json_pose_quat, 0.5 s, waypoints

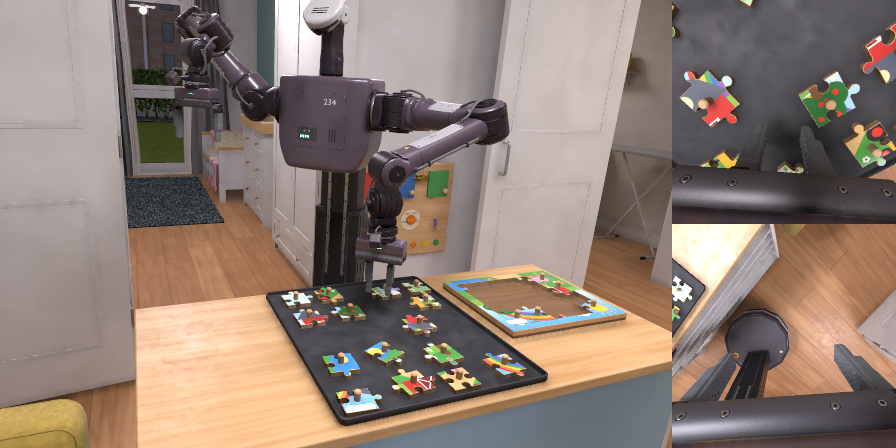R 367 -248 384, 0 0 -100, 0 -100 0, 110. L 432 292 77, 0 1 -100, 0 -100 -1, 36. Base. Camera 1488 563 547, -90 -33 -28, -36 93 5
{"right": {"position": [0.367, -0.248, 0.384], "rotation": [0.001, 1.000, 0.000, -0.001], "gripper": 0.110}, "left": {"position": [0.432, 0.292, 0.077], "rotation": [0.004, -1.000, 0.000, 0.001], "gripper": 0.036}, "base": [0.000, 0.000, 0.000]}

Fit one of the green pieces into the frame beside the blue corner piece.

{"right": {"position": [0.368, -0.249, 0.384], "rotation": [0.000, 1.000, 0.000, -0.002]}, "left": {"position": [0.456, 0.233, 0.055], "rotation": [0.003, -0.994, 0.106, -0.001]}}
